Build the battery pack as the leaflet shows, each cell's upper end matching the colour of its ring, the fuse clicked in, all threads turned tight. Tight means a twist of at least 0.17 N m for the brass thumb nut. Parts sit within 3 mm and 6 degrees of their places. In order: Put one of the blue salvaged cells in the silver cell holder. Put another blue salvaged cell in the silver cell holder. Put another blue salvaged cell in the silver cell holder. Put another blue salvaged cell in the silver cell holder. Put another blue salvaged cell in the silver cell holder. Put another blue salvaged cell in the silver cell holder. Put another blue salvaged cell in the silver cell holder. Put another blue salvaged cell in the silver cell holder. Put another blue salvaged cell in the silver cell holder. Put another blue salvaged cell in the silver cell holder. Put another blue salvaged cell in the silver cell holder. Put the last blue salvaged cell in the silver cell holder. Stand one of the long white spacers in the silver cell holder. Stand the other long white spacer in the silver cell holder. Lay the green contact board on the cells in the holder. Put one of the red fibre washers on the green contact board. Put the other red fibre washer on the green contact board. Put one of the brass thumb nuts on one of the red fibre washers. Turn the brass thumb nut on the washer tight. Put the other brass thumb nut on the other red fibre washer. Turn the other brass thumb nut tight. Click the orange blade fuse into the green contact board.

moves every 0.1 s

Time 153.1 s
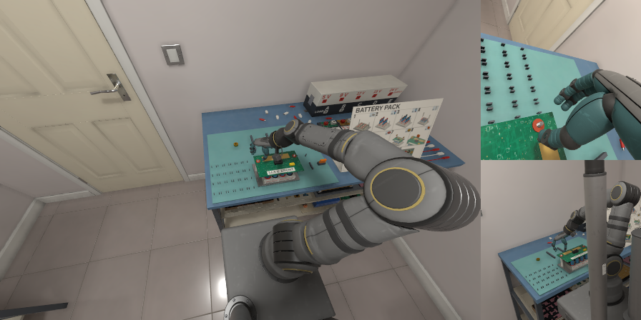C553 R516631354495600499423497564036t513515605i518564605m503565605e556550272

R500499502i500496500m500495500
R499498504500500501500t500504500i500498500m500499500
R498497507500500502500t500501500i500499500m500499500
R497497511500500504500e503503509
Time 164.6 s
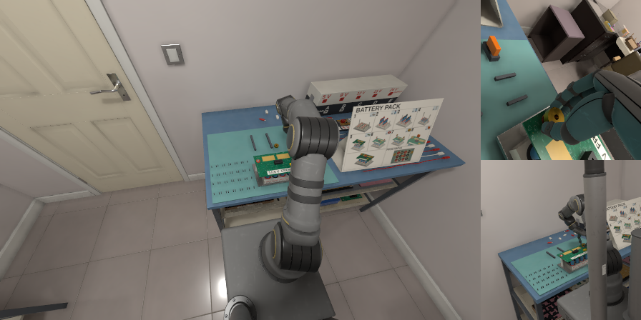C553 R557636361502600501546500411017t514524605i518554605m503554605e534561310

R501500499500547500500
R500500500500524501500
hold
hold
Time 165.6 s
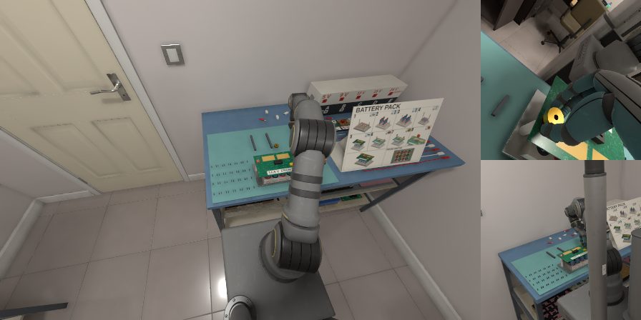C553 R557636361501600500504500400020t514522605i518555605m503555605e537566314

R500500501500467500500t500498500i500502500m500503500
R500499501499446501500t500495500i500506500m500505500
R499499501499435501500i500505500
R499499500499433500500t499497500m500503500
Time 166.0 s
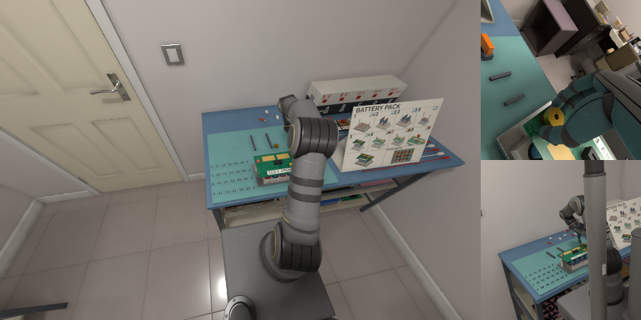C553 R557636361500600500558500418029t514518605i518560606m503560605e534560308

R499499500500433500500
R500499500500433499500t499500500i499500500
R500499500500433500500
R500500500500433500500
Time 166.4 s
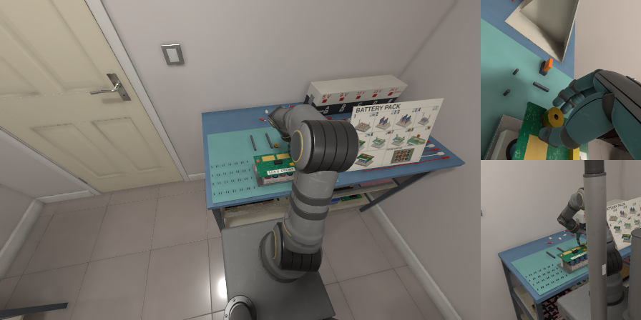C553 R557636361500600500598500481031t513517605i518561605m503561605e531550292

R499500499500434500500
R499500499500438500500
R499499499500449500500
R500500500500459500500
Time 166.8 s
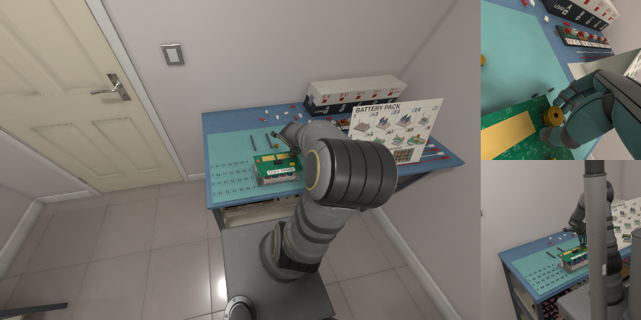C553 R557636361500600500575500566031t513517605i517561605m503561605e531545277

R500500500500465501500
R500500501500468501500
R501499501501473500500
R501500501500476499500
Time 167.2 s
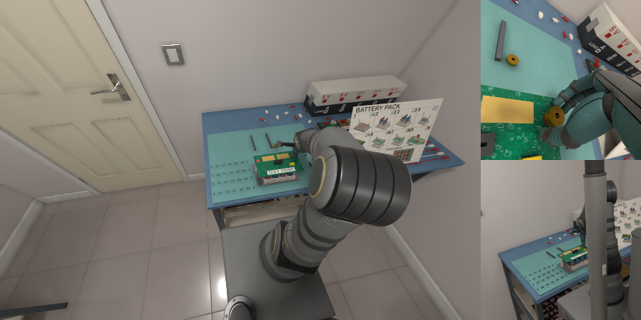C553 R557636361499600500542500591031t513517605i517561605m503561605e532545273

R501500500500478499500
R500500501500478500500
R500500500500478500500
R500500501500475500500
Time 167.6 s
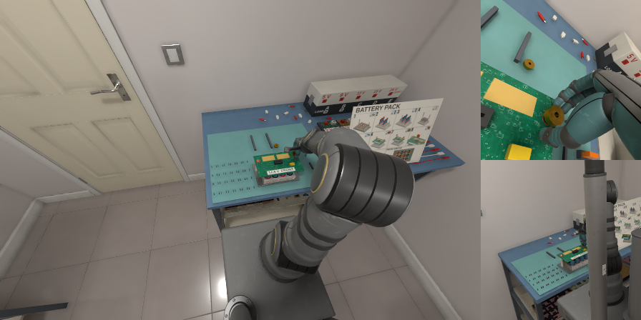C553 R557636360500600500515500599031t513517605i517561605m503561605e533545274

R500500501500466500500
R500499501500456500500
R500499501500447500500
R500499501500440500500
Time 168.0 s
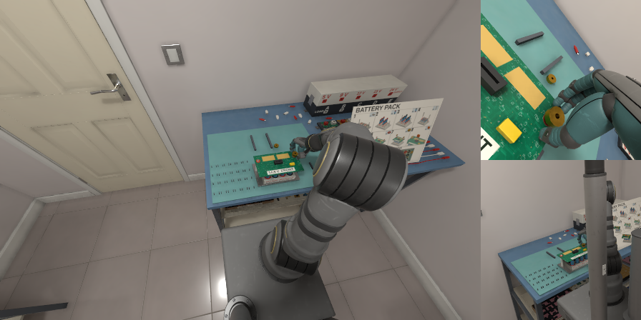C553 R557636360501600499464501593031t513517605i517561605m503561605e536546280

R501500501500435500500e525517541
R501501501500433500500
R501501500500433501500
R500500500499433501500
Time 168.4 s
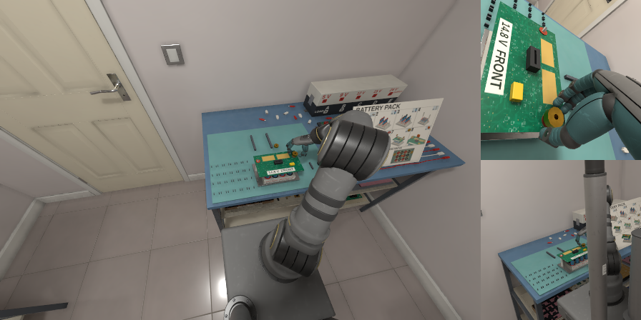C553 R557636361501600500406501534031t513517605i517561605m503561605e545554296

R500500500499433500500
R500500501500433500500
R500500501500433500500t500506500i500494500m500495500
R500499501499434500500
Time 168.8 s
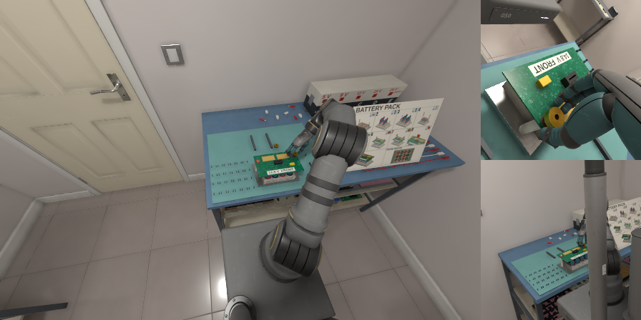C553 R557636361500600501414500449029t513518605i517560606m503560605e549564309

R500499501499447500500t500506500i500494500m500495500
R499499501500470500500t500505500i500494500m500495500
R500499500500489500500t500500499i500499500m500495500
Rt500501500i500497500m500499500
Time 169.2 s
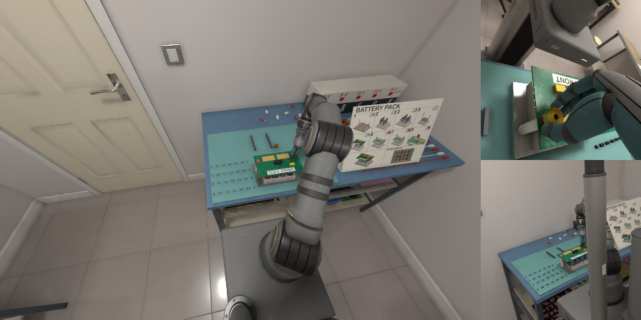C553 R557636361500600500448500415019t513522605i518555606m503554606e547568313

R500500500t500508498i500493498m500499499
Rt501515496i500490497m501497498
hold
R500500500500513500500t500514496i499491497m500496499
R499500500500536500500t500514496i499491497
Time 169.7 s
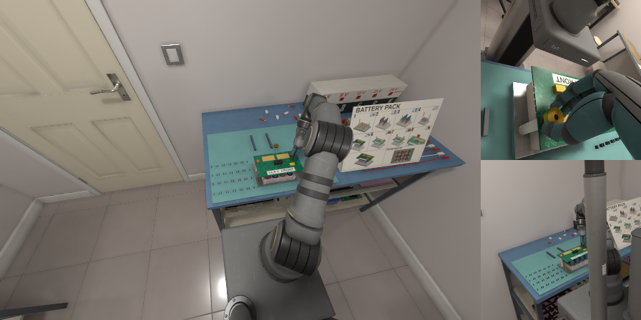C553 R557636361500600500444500417017t513524604i518554606m504554605e547568313

R499500500501556500500i499490497
R499499500501565500500t501515496m500496498
R499499500500567500500e496474470
R499500500500567501500t502516495
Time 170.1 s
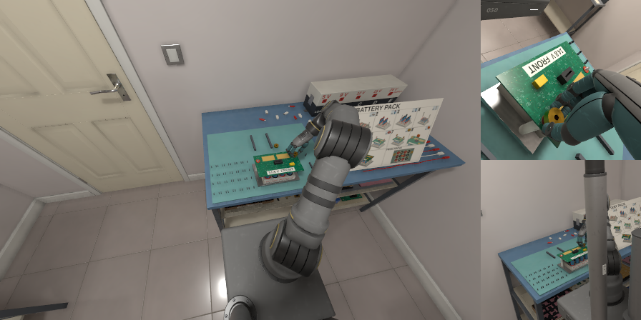C553 R557636361501600500402501480017t512524605i518553606m503554605e548560304

R499500500500567501500t502518494i499489496m501495498
R500499500500567500500t502519494
R500499500500567500500
R500500500500567500500m500494498
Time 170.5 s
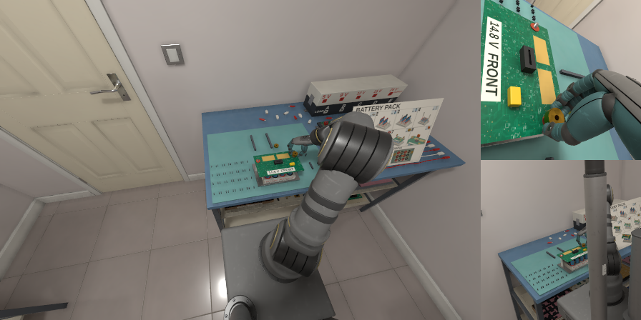C553 R557636361500600500415501553017t512524604i518553605m504554605e542550290

R500500500501563500500
R500500500500556500500
R501500500500550500500
R501500500500541500500
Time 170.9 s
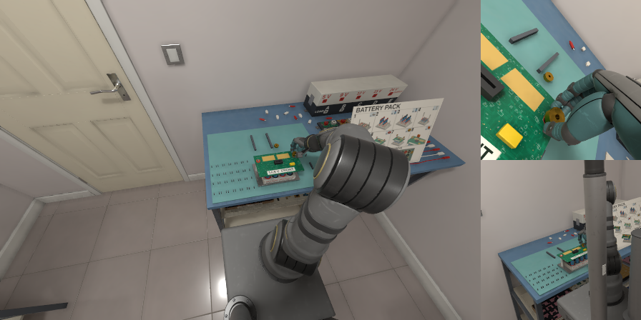C553 R557636360500600500487500599016t512525604i518554606m503555605e535546277

R501500500500531499500t503516494i499487495
R501500500500524499500
R500500500500521499500
R500500500500521500500
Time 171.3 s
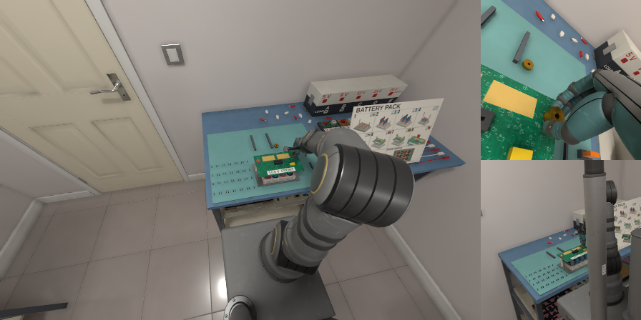C553 R557636360500600500524500597016t514526604i517555605m503555605e533545273

R500500500499520500500
R500500500499522500500
R501500500499527499500
R501500500499531499500
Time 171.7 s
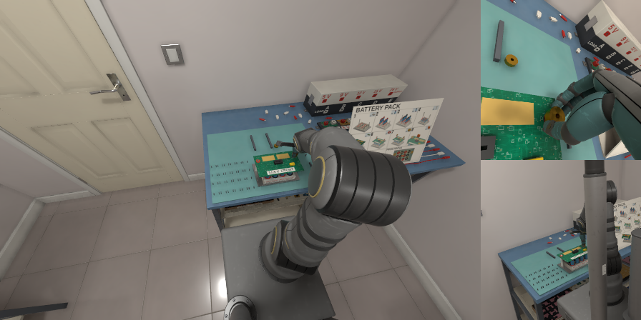C553 R556636361499600500551500586016t513526604i517555605m503555605e531545273

R501499501500533498500
R501499501499539499500
R502500501499551499500
R502500501499561499500t500515496i500485496m501492497
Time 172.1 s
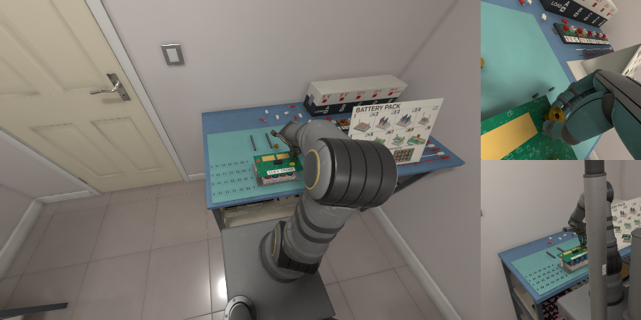C553 R557636361499600501587501550016t514526604i517555605m503555605e531546280

R502499501499566499500
R501499500499567499500
R500500500499567500500t501518494i499488496
R500500500500567500500
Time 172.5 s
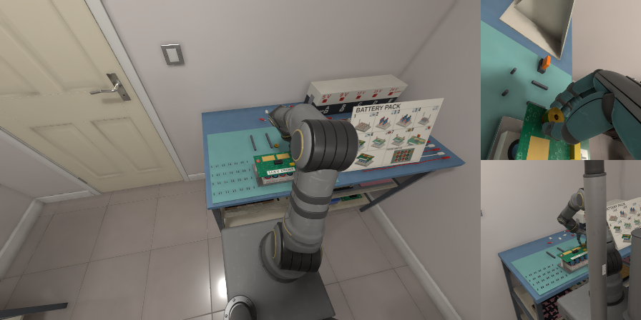C553 R557636361500600500597500476016t513524605i518553606m504554605e532553298

R500500500500567500500
R500500499500566500500
R500500499499566500500
R500500499499555500500
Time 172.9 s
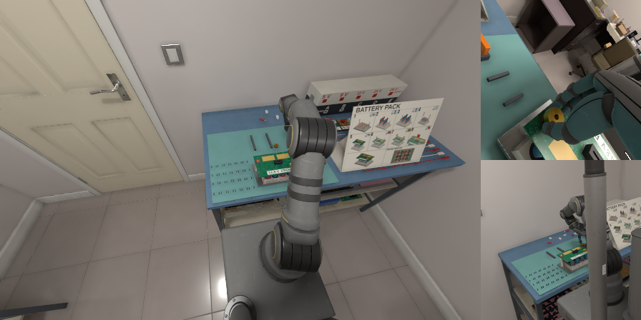C553 R557636361500600501534501406016t513525605i518553606m504554605e535563311

R500500500499533500500
hold
hold
hold
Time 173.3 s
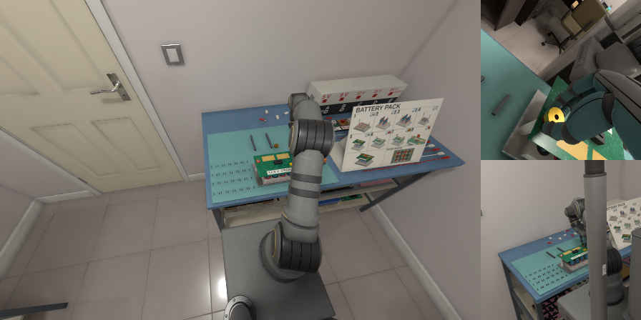C553 R557636361500600500506500400016t513525605i518553606m504554605e537566314

R499500500500500500500t501510497i500493498m500496499
R499500500501501500500t500501500i500499500m500499500
Rt500499500i500501500m500501500
R500500500500495500500t500499500i499501500m500502500
R500500500500475500500t500498500i500502500m500502500e496492493
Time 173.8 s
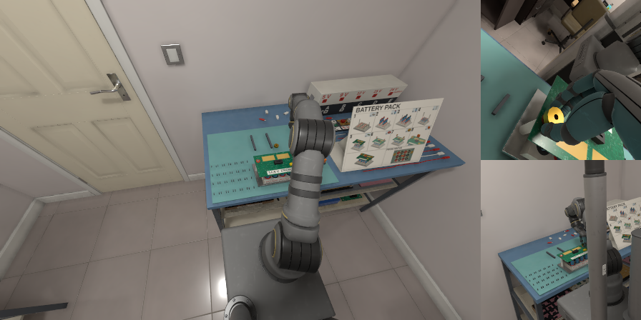C553 R557636361500600500507500400020t513522605i518555606m503555605e537566314

R500500501500452500500t500498500i500503500m500503500
R500499501500438500500t500494500i500507500m500506500
R499499500500433499500i500505500m500504500
R499499500500433499500t499497500
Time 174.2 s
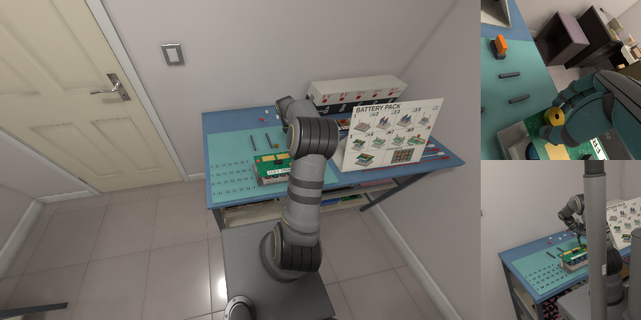C553 R557636361500600500561500421028t513519605i518560606m503560605e533558306

R499499500500433499500m500501500
R500499500499433500500
R500499500499433500500
R500499499500434500500
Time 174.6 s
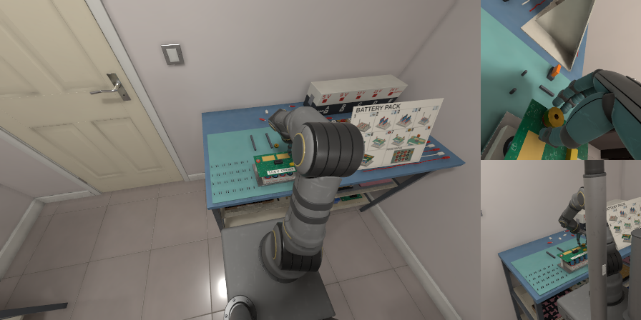C553 R557636361500600500600500508032t512517605i518561606m503561605e531549289

R499500499500436500500
R499500499500445500500
R500500500500456500500
R500500500500464501500
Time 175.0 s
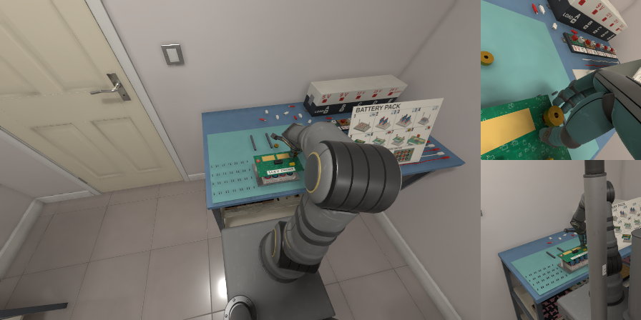C553 R557636361500600499569500573032t512517605i518561606m503561605e531545276

R500500501500468501500
R500500501500471500500
R501500501501475500500
R501500500500478499500
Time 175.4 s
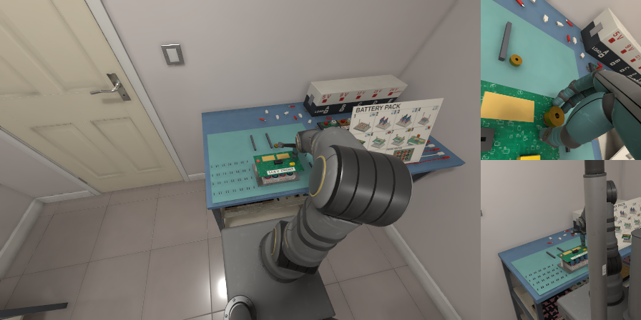C553 R557636361500600500537500593032t512517605i518561606m503561605e532545273

R501500500500479499500
R500500500500478500500
R500500501500478500500
R500499501500470500500
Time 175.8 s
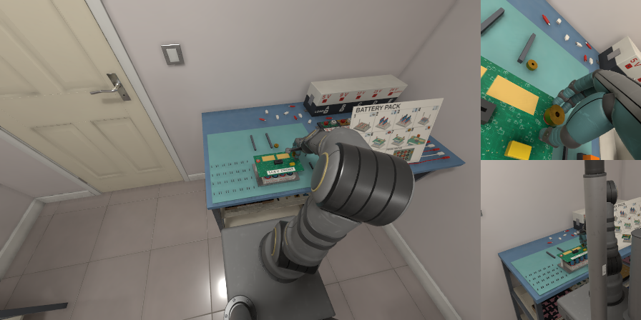C553 R557636360500600500510500599032t512517605i518561606m503561605e533545274

R499499501500460500500
R500499501500450500500
R500499502500442500500
R501500501500437500500
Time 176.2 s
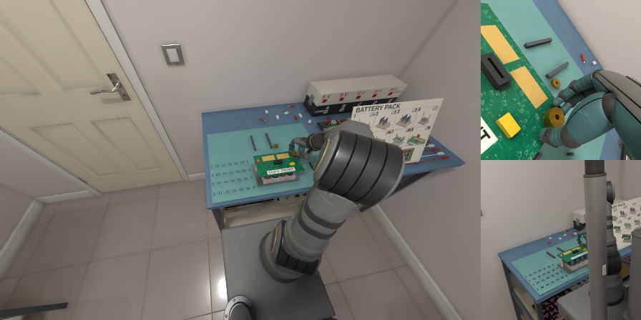C553 R557636361501600500453501588032t512517605i518561606m503561605e537547283

R501501500500434501500
R500501500500433501500
R500500500500433500500
R500500500499433500500
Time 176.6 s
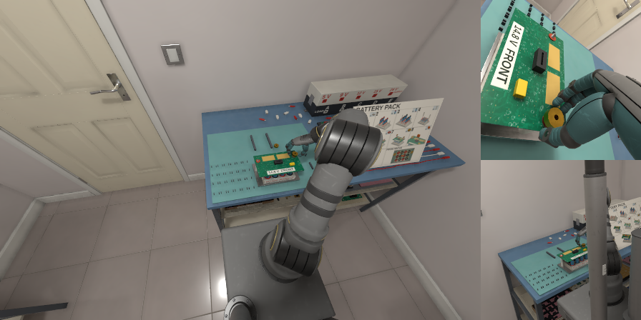C553 R557636361501600501402500521032t512517605i518561606m503561605e545555299

R500500500499433500500
R500500501499433500500t500505500i500494500m500496500
R500499501500433500500t500507500i500492500m500495500
R500499501500439500500t500507500i500492500m500495500
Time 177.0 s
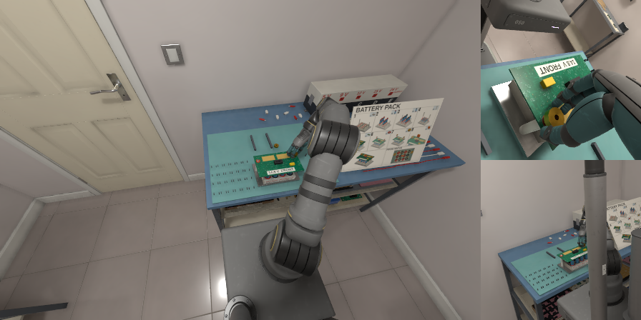C553 R557636360500600500415500447027t512519605i518559606m503559605e547565311

R499499501500460500500t500506500i500492499m500495500
Rt500500499i500497499m500495500
Rm500495500
R500500500500500500500t499503499i499496499m500499500
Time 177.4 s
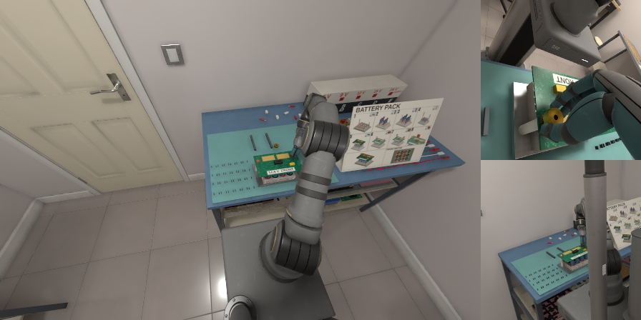C553 R557636361500600500448500415019t513521605i518554606m503553606e545567313

Rt500511498i499492498m500499499
Rt501517496i499488497m500497498
R500500500500515500500t501521493i499486495m500494497
R499500500500539500500t501520494i499486495
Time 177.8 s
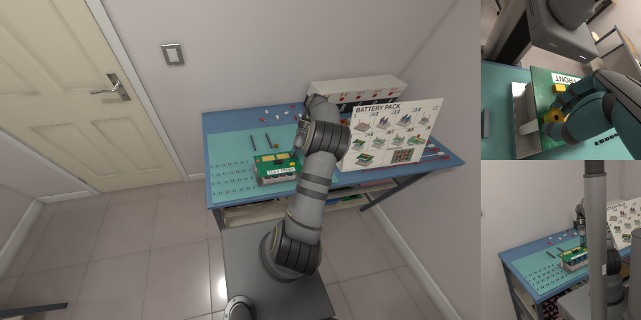C553 R557636360500600500439500421016t513524605i518553606m503553605e546567313

R499500500500558500500t501519494
R499500500500566500500
R499500500500567500500
R499500500500567500500
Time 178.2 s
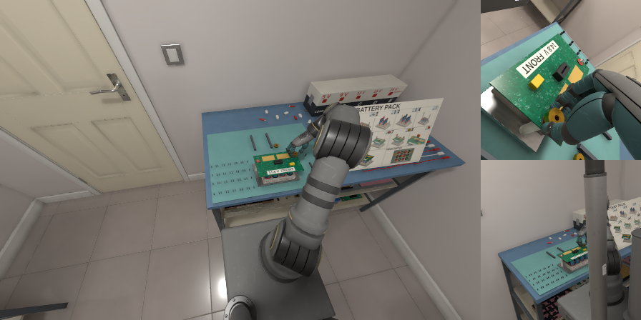C553 R557636360501600500400501493016t513524605i518552606m503553605e547560305

R500499500501567501500
R500499500501567501500
R500500500500567500500
R500500501500566500500
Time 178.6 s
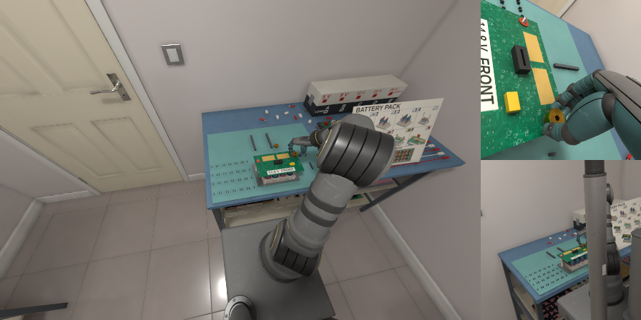C553 R557636361500600500431500572016t512524605i518552606m503554605e542550289

R501500500500562500500
R501500500500556500500
R501500500500550500500
R501500500500540500500
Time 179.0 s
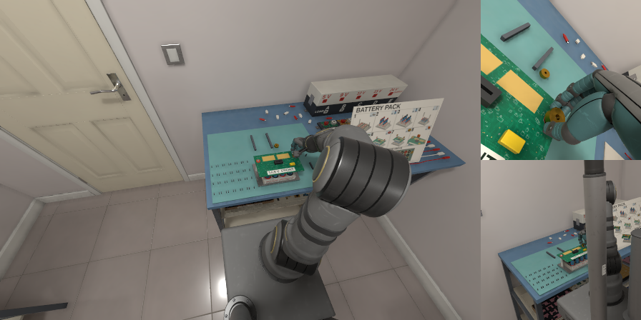C553 R557636360500600500496500600016t512525604i518553606m503555605e535546276

R501500500500530499500
R501500500500523499500
R501500500500520499500
R501500500500520500500
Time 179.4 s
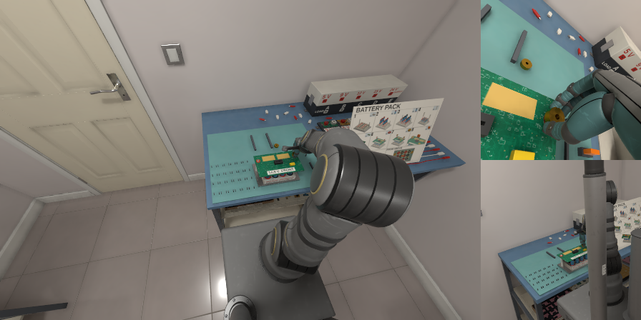C553 R557636361500600500527500596016t512525604i518554606m503555605e533545273

R501500500499520500500
R501500499499522500500
R501500500499527499500t503517495i499485495m501492497
R501500500499531499500
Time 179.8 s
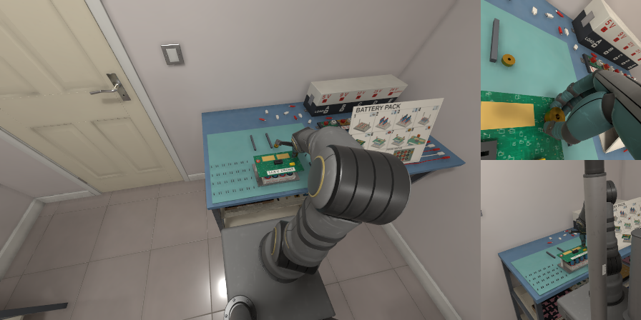C553 R556636361499600500555501583016t512526604i518554606m503555605e532545273

R502500500499533498500
R502500500499539498500
R502500500499551499500
R501500501499561499500
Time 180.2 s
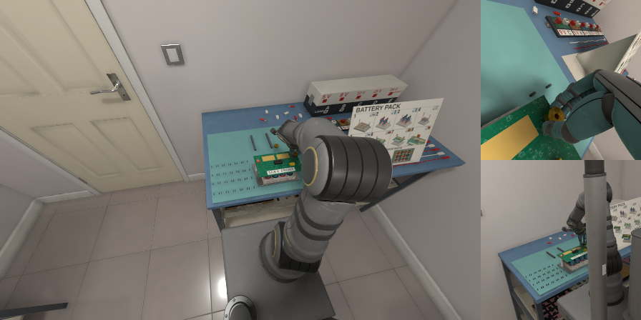C553 R557636361499600500587501550016t514525605i518554606m503554605e531546280

R501500501499566499500
R501500500499567499500
R501500500499567499500
R501500500499567500500
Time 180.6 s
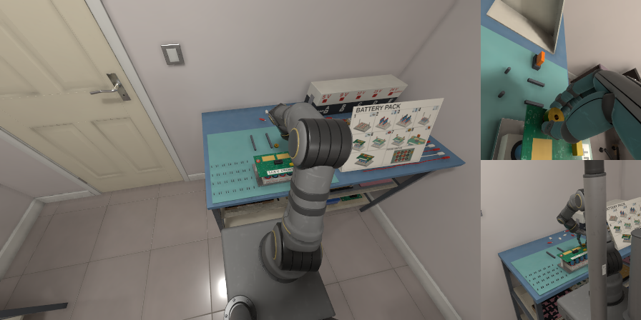C553 R557636361500600500590500456016t514525605i518553606m504554605e531553298

R500500499500567500500
R500500499500567500500
R500500499500567500500
R500500499499555500500
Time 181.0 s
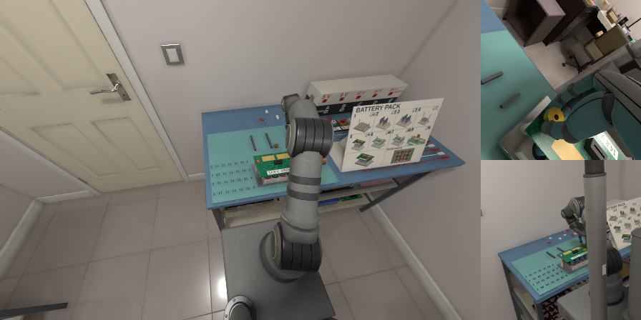C553 R557636361500600501524500403016t514525605i518553606m504554605e534563311

R499500500499532500500
R499500500500512500500
hold
hold
R499500500500500501500t501515495i499488496m500495498
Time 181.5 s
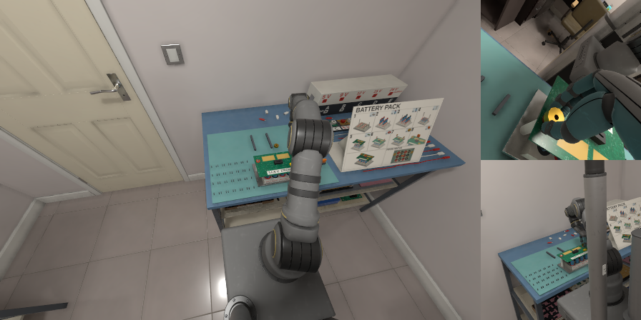C553 R557636361501600500505500400016t514524605i518553606m504554605e536566314

Rt500506499i500496499m500498500
Rt500499500i500501500m500501500
R499500500500495500500t500499500i500501500m500501500
R499500500500475500500t500499500i500502500m500502500
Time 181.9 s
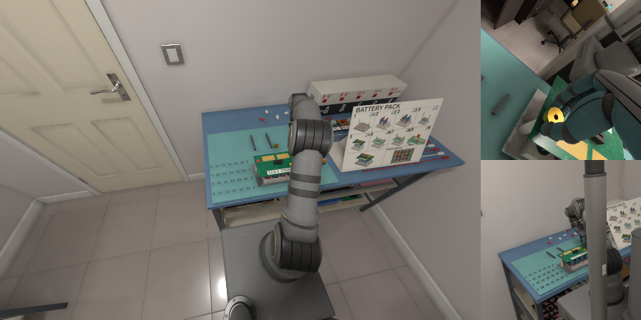C553 R557636361500600500506500400019t514522605i518555606m503555605e536566314

R499500501500452500500t500498500i500502500m500503500
R500499501500437499500t500496500i500506500m500505500
R500499500500432499500t499494499i499508499m500506500e490471467
R500499500500432499500t499496499i499506499m500504500
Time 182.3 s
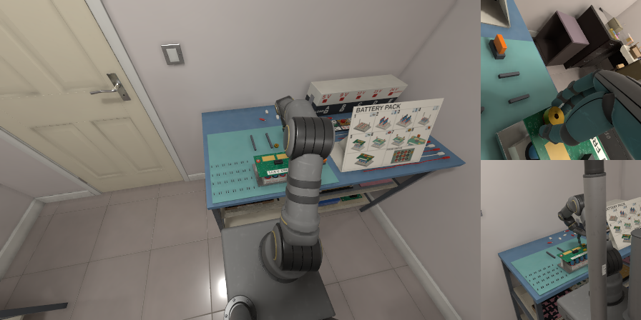C553 R557636361500600500561500421026t514520605i518559606m503558605e531558306

R500499500500433500500t499498499i500502499
R500499500500433500500t499500500i500499500
R499499500500433500500
R499500500500433500500
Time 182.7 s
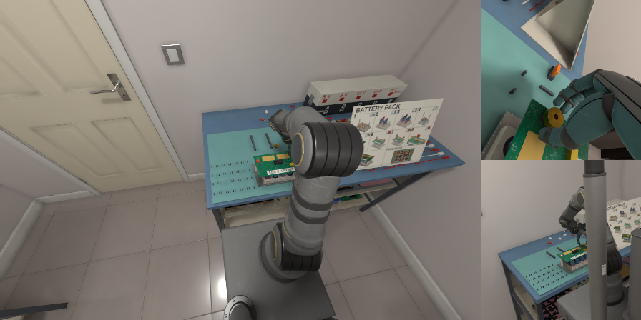C553 R557636361500600500600500508032t513517605i518562605m503561605e531549289

R499500499500435500500
R500500499500446500500
R500499500501457500500
R499500501500464500500
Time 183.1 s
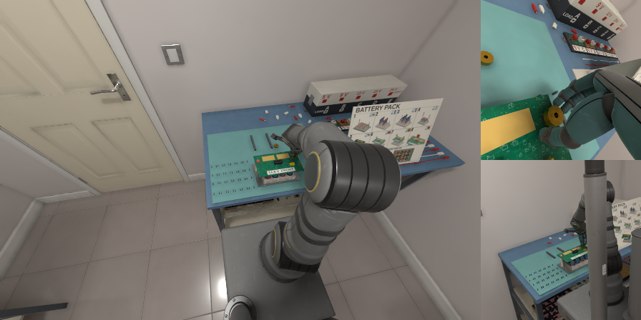C553 R557636361500600500569500572032t513517605i518562605m503561605e531545276

R500500501500467500500
R501500500500471500500
R501499500500476500500
R501500500500478500500
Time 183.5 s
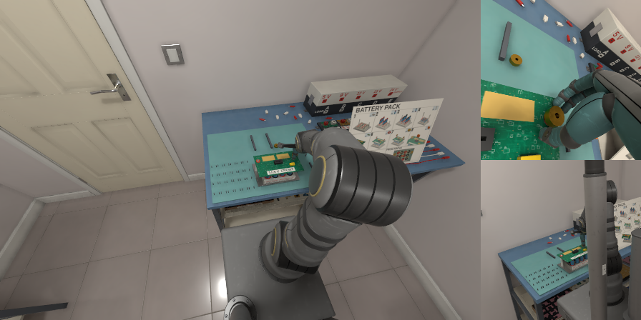C553 R557636360500600500537500593032t513517605i518562605m503561605e532545273

R500500501500479500500
R500500501500479500500
R500500501500478500500
R500500501500471500500
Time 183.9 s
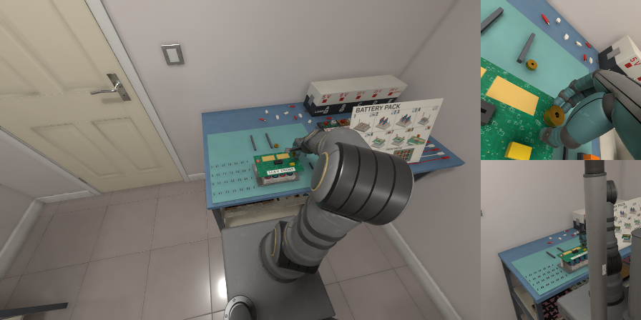C553 R557636360500600500511500599032t513517605i518562605m503561605e533545274

R500499501500461500500
R500499501500451500500
R500499501501443500500
R500500501501437500500
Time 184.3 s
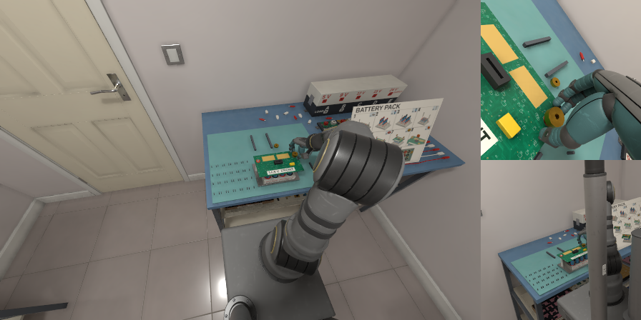C553 R557636361501600500454501589032t513517605i518562605m503561605e537547283

R500501501500434500500
R500501500499433500500
R501500500499433500500
R500500500499433500500
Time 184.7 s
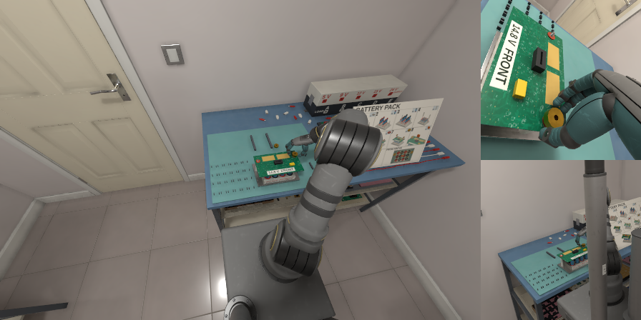C553 R557636361501600500403501523032t513517605i518562605m503561605e545555299

R500500500499433500500
R500500500499433500500t500503500i500497500m500497500
R501500501500434500500t500505500i500494500m500495500
R500499501500438500500t500505500m500495500
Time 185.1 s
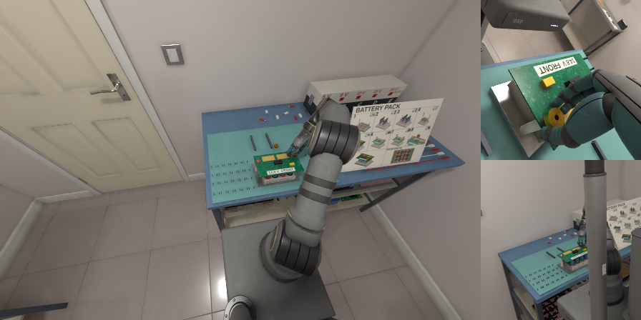C553 R557636360500600500420501440027t513519605i518559606m503559605e547565310

R500499501499458500500t500505500i500494500m500495500
R500499500499480500500t500505500i500494500m500495500
R500500500t500500499i500494500m500495500
Rt500499500i500499500m500494500
